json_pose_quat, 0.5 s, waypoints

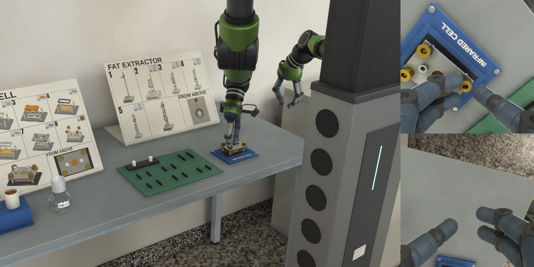R 389 -290 142, 0 0 -100, -95 -32 0, 20, tips 0 -19 146, 12 18 146, -12 18 146. L 361 -12 62, 2 1 -100, -61 79 0, 11, tips 0 15 145, 12 -13 147, -12 -14 147. Base. Camera -678 854 681, 75 -53 -40, -57 -82 2
{"right": {"position": [0.389, -0.290, 0.142], "rotation": [0.002, 0.813, -0.583, 0.000], "gripper": 0.020, "thumb": [0.000, -0.019, 0.146], "index": [0.012, 0.018, 0.146], "middle": [-0.012, 0.018, 0.146]}, "left": {"position": [0.361, -0.012, 0.062], "rotation": [0.009, -0.325, 0.946, 0.001], "gripper": 0.011, "thumb": [0.000, 0.015, 0.145], "index": [0.012, -0.013, 0.147], "middle": [-0.012, -0.014, 0.147]}, "base": [0.000, 0.000, 0.000]}

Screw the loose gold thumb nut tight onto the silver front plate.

{"right": {"rotation": [0.003, 0.813, -0.583, 0.000], "thumb": [0.000, -0.019, 0.145], "index": [0.012, 0.019, 0.147]}, "left": {"position": [0.359, -0.015, 0.063], "rotation": [0.004, -0.825, 0.566, 0.002]}}
